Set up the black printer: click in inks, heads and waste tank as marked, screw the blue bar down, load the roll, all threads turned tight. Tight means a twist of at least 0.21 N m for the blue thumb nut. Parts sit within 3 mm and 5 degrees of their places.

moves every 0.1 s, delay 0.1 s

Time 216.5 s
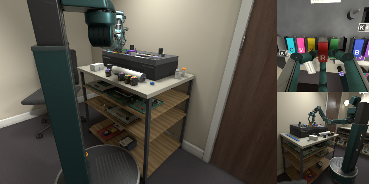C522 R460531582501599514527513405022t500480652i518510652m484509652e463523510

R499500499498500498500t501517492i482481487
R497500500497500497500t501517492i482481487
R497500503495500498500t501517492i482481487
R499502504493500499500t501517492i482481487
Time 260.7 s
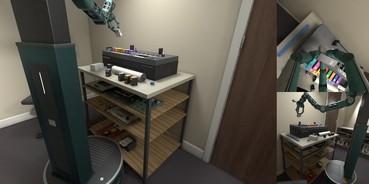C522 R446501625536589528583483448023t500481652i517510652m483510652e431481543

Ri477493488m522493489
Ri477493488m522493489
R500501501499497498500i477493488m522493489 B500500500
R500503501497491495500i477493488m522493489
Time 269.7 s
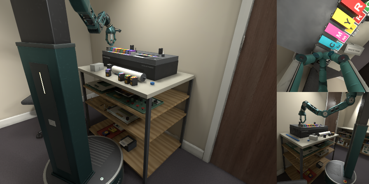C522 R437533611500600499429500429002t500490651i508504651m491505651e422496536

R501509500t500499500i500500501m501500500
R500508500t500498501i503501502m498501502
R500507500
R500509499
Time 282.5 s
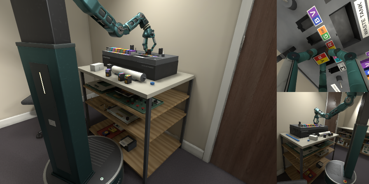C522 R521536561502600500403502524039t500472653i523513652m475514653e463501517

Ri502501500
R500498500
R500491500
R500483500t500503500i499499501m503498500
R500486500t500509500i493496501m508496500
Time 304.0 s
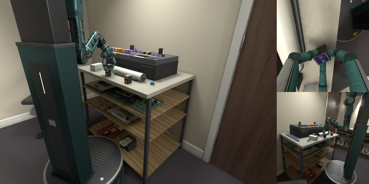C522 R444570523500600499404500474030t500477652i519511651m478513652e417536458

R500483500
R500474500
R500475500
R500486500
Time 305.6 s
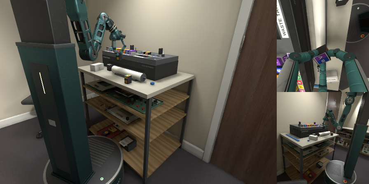C522 R470536528510599508403512479030t500478652i519511651m479512652e428533484

R556474512503509498500m519487490
R558477513502510501500m519486490
R559482514502512503500m519486490
R561487515501513504500i484490491m519486489
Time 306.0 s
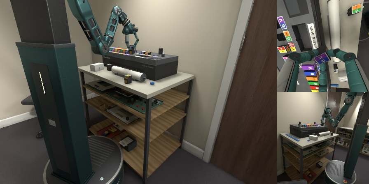C522 R494527533510599509401511494030t500478652i519511651m479512652e445525496

R562491516501513505500m519486489
R561493515502513506500m519486489
R560494515502512505500m519486490
R556495514502511503500m518486490
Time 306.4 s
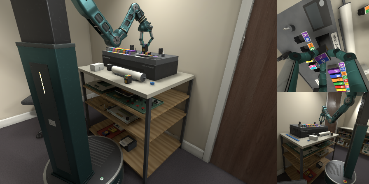C522 R519524538503599510401502512030t500478652i519511651m479512652e463512503

R551496513503510502500m518486490
R541502510503508501500m518486490
R530511508502506500500m518485490
R517519505502504500500m518485490
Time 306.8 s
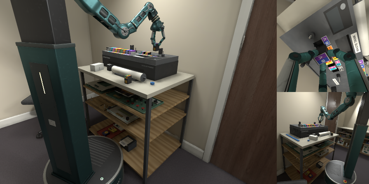C522 R538525541502599512403499524030t500478652i519511651m479512652e474501505

R506522503i484490492m518485490
R500518501i484490492m518485490
R499509501t500512495i491494495m512488493
Ri491494495m512488493
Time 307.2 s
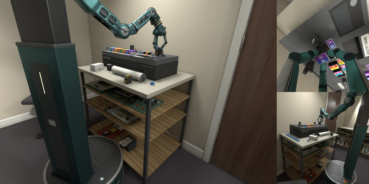C522 R539531542502599513403498526030t500477652i519511651m479512652e473503504

Ri490494495m512488493
Rm513488493
Ri490493496m513488493
R500502500499499500500i490493496m513488493
R500503501i490493496m513488493
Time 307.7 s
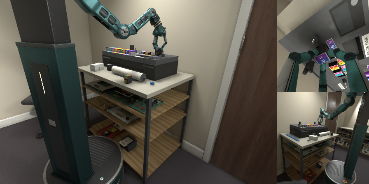C522 R539532542502599513403499525030t500477652i520511652m478512652e473503504

R500504501499499500500i490493495m513488493
R500503500i490493495m513488493
R500502498t499513495i489493495m513487493
R499500498499500499500i489493494m514487492
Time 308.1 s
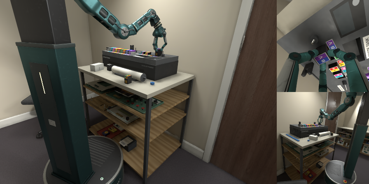C522 R539533542502599512403499524030t500477652i520511652m478512652e473503504

R498500499497500497500i489493494m514487492
R497501501495500497500t499513494i489493495m514487492
R498503504493500499500i489493495m514487492
R500504505493500501500i489493495m514487492
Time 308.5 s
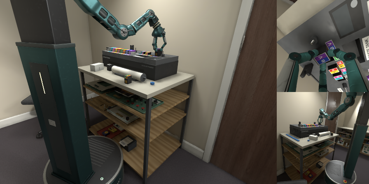C522 R539533543504600504403503524030t500477652i519511651m478512652e471503506

R501505504494500502500t499514494i488492495m515486492
R502506502496500502500t499516493i486491493m516485490
R502505501t499516493i486491493m517485490
R500504500t499516493i485490493m517484490
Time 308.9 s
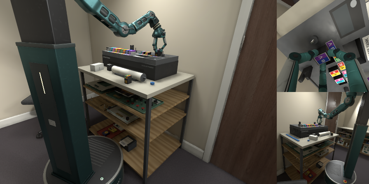C522 R539536543502600500403502524030t500478652i519511651m479512652e473500508

R500503499500500500500m517484490
Ri485490492m517484489
Ri486490492m517484489
Rt499516492i486490492m517484489
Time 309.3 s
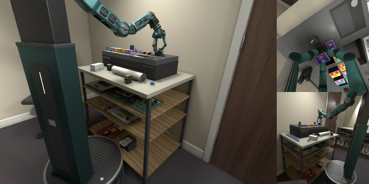C522 R539536543502600500403502524030t500478652i519511652m479512652e473500508

Rt499513494i488492494m514488492
Rt500505498i496497498m505495498
Rt500499500i501500500m500500501
Rt500499500m499500500
Rt500498500i501501500m499501500
Rt500498500i502501500m499501499
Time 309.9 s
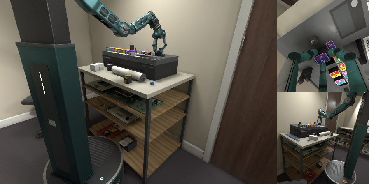C522 R539536543502600500403502524034t500475652i521512652m477514652e473500508

Rt500495500i505503500m496502500
Rm496503500
hold
Rm500500501
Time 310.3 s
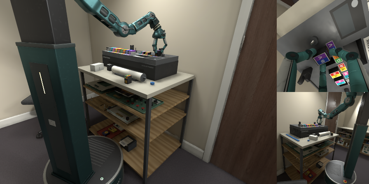C522 R539536543502600500403502524044t500470652i525515652m473516652e473500508

R499499500t500499500i501501501
R500491500m501499500
R500483501t500502500i499500501m502499500
R500485501t500508500i494496500m507496500
R500493501500500501500t500512500i489494500m511494500
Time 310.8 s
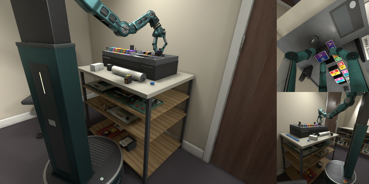C522 R539532543502600500403502524042t500471652i526515653m474515653e473498509

Rt500512500i489494500m511494500
R501501501t500512500i489494500m511493500
Rt500504499i495497498m506497498
Rt500501500i498499499m502499499
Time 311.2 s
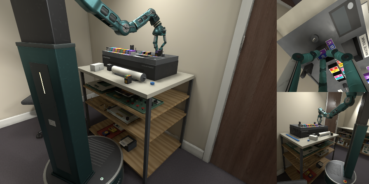C522 R540531544501600500403501524014t500486653i514508653m487508653e474497509

R500500501t500502500i497498499m503498499
R500500501500500501500t500509497i490494496m510494496
R500500501t500501500i500500501m500500501
R500501501t500501500i499500500m501500500
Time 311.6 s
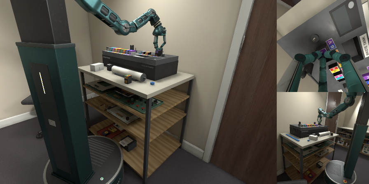C522 R540532544500600500403500524001t500491651i508504650m493504651e474497510

R500505501t500506497i493496496m507496496
R500509500t500501499i498499499m502499499
R500513500t500498501i502501502m497501502
R500516500t500497502
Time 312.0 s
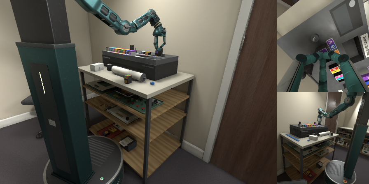C522 R540534544500600500403500524001t500491651i507504651m493504651e474497509

R500516500t500500501i499500500m501500500
R500516499t500505497i493496496m507496496
R500519499t500508496i489494494m510494494
R500521500t500507497i491495495m509495495
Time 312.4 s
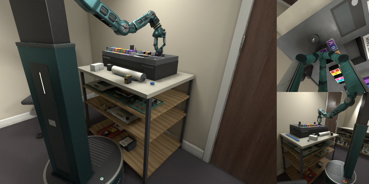C522 R540535544502600501403501524000t500492650i507504650m494504650e474498509

R499523500t500508497i489494494m511494494
R499517500t500508496i489493493m511493493
R499515499t500506497i490494494m510494494
Ri491495495m509495495
